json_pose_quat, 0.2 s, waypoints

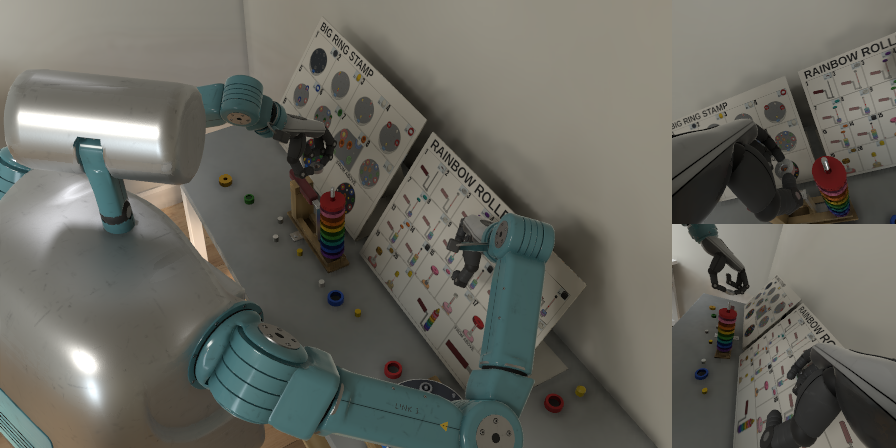R 519 -230 1002, -17 26 -95, 82 57 0, 32, tips 16 14 109, 15 80 109, 7 44 74. L 534 97 1004, -1 -31 -95, -100 4 0, 10, tips 18 -29 106, 18 -64 108, 6 -44 66. Base. Camera -254 -628 1975, 53 45 -72, 66 -75 1
{"right": {"position": [0.519, -0.230, 1.002], "rotation": [0.137, -0.459, -0.875, -0.074], "gripper": 0.032, "thumb": [0.016, 0.014, 0.109], "index": [0.015, 0.080, 0.109], "middle": [0.007, 0.044, 0.074]}, "left": {"position": [0.534, 0.097, 1.004], "rotation": [0.114, 0.686, -0.711, 0.107], "gripper": 0.010, "thumb": [0.018, -0.029, 0.106], "index": [0.018, -0.064, 0.108], "middle": [0.006, -0.044, 0.066]}, "base": [0.000, 0.000, 0.000]}

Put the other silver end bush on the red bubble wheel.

{"right": {"thumb": [0.016, 0.014, 0.108], "index": [0.016, 0.080, 0.109]}, "left": {"position": [0.527, 0.058, 1.008], "rotation": [0.116, 0.670, -0.725, 0.105], "gripper": 0.008, "thumb": [0.017, -0.029, 0.106], "index": [0.018, -0.061, 0.107], "middle": [0.006, -0.044, 0.067]}}
